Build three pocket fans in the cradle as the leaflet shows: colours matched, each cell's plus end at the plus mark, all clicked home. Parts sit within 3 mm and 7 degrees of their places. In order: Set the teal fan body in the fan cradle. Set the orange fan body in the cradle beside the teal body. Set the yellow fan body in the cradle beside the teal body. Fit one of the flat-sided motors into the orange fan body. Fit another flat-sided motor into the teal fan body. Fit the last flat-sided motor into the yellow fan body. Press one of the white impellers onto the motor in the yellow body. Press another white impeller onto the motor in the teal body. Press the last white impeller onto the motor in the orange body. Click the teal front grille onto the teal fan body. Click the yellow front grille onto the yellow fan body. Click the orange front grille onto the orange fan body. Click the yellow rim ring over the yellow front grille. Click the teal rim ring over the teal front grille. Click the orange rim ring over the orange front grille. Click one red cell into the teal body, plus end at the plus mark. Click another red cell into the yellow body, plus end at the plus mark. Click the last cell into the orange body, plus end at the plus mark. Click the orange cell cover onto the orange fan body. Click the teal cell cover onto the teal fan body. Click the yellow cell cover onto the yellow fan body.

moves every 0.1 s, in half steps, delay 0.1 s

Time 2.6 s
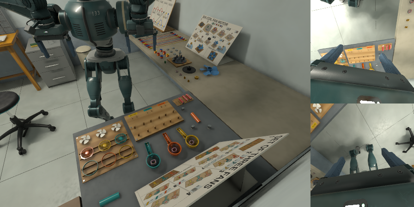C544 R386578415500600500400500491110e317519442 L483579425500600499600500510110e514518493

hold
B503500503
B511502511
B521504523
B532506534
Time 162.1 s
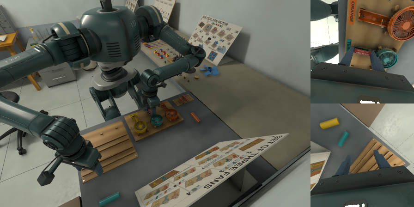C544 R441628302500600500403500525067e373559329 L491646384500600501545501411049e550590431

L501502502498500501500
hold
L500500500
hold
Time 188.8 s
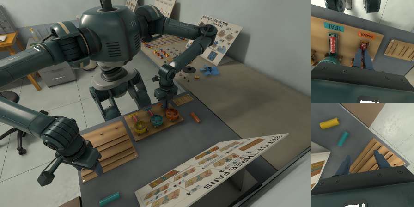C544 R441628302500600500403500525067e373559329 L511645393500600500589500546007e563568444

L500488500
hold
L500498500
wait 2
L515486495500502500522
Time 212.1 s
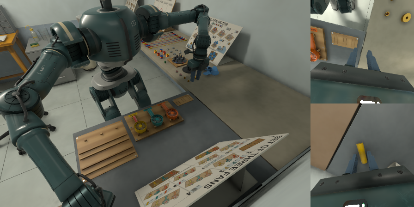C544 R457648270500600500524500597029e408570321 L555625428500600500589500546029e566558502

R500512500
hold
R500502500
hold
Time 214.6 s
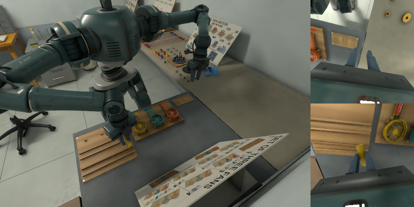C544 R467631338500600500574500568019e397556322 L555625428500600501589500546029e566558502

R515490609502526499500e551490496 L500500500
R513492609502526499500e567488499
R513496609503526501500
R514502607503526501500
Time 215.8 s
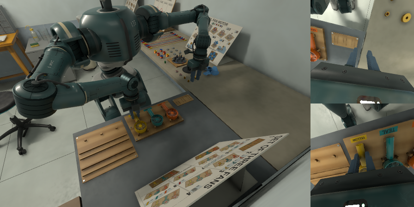C544 R471642373500600500590500544019e422563322 L555625428500600500589500546029e566558502

hold
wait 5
R501506497
R503512495
R501514496500498500500e504498501
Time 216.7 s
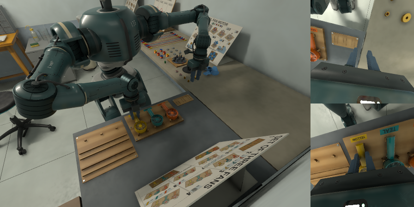C544 R471643372500600500590500544019e422563322 L555625428500600500589500546029e566558502

R499512498e505502503
R500510500e503506501
R500510500
R500512500
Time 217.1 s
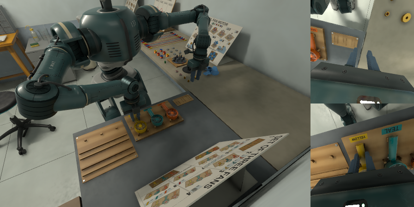C544 R471645372500600500589500545019e422564322 L555625428500600500589500546029e566558502

R500512500
R500514500
R500516500
hold
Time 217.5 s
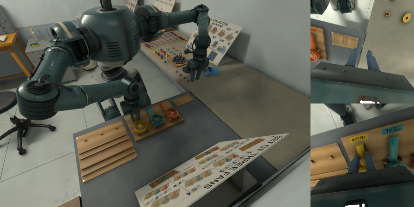C544 R471646372500600500589500545019e422564322 L555625428500600500589500546029e566558502

hold
R500510500
R500504500
R500502500
R500498500
R502498499
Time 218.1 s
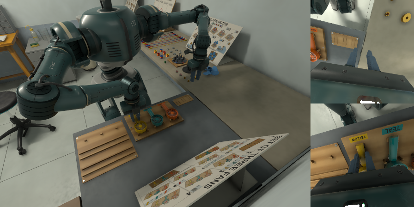C544 R471646372500600500590500545019e422565322 L555625428500600500589500546029e566558502

R502500499500498500500
R502500499
hold
hold
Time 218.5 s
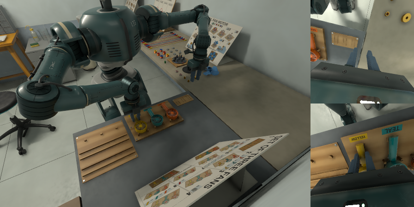C544 R472646372500600500589500545019e422564322 L555625428500600500589500546029e566558502

R500500500500500500510
hold
hold
hold
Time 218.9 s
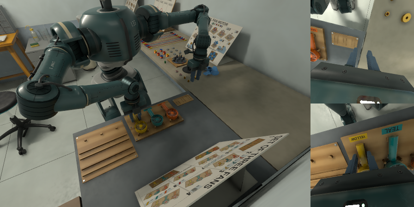C544 R472646372500600500589500545029e422564322 L555625428500600500589500546029e566558502

R500488500
R499470498
R492454488
R480444473
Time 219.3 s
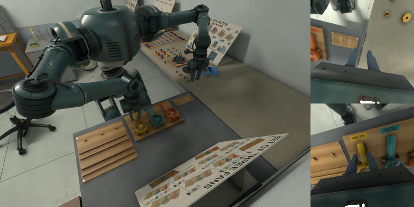C544 R471640371500600500589500545029e420561322 L555625428500600500589500546029e566558502

R468446456
R460452444e411468500
R453460435e401474506
R450466432498500501500e401486512
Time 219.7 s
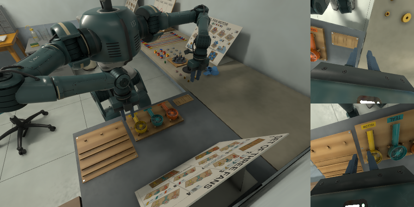C544 R464630361500600500589500545029e406555321 L555625428500600500589500546029e566558502

R453472434e411494517
R460480442
R470490455
R479498469
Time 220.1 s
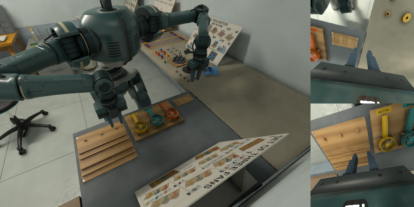C544 R454624348500600500589500545029e386554324 L555625428500600500589500546029e566558502

R488502483
hold
hold
hold
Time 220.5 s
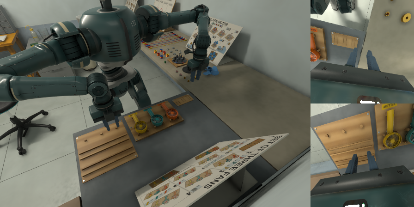C544 R452624345500600500589500545029e381555326 L555625428500600500589500546029e566558502

hold
hold
hold
hold
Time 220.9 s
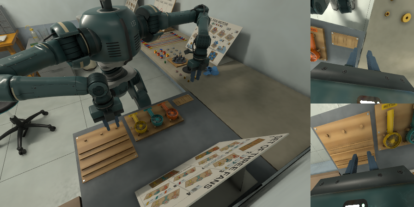C544 R452624345500600500589500545029e381555326 L555625428500600500589500546029e566558502

hold
hold
hold
hold
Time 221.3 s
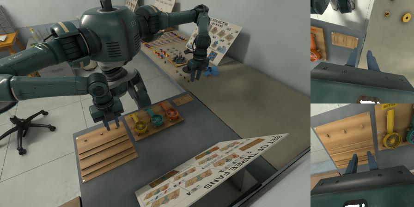C544 R452624345500600500589500545029e381555326 L555625428500600500589500546029e566558502

done
